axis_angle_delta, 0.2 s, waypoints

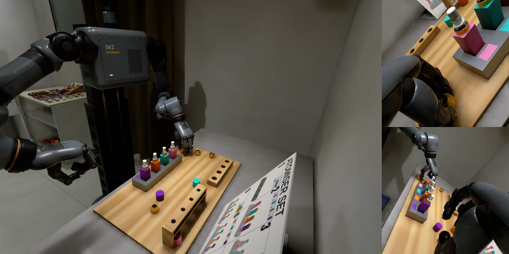R 470 -355 180, 1 34 -94, 4 94 34, 9, tips 18 28 107, 25 64 109, 6 44 75, -13 40 67. L 397 98 27, 0 0 -100, -98 19 0, 19, tips 16 -29 123, 25 -65 124, 6 -65 124, -13 -40 62. Camera 925 -482 493, -58 70 -40, 76 65 4

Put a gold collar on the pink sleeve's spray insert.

right thumb: 0.0 0.0 0.0; index: -0.1 0.0 0.0; middle: 0.0 0.0 0.0; ring: 0.0 0.0 -0.1
left position: 0.0 0.0 0.1; gripper: 0.4; thumb: 0.3 -2.1 -0.7; index: -0.1 1.1 -0.3; middle: 0.0 0.9 -0.4; ring: 0.0 0.0 -0.3
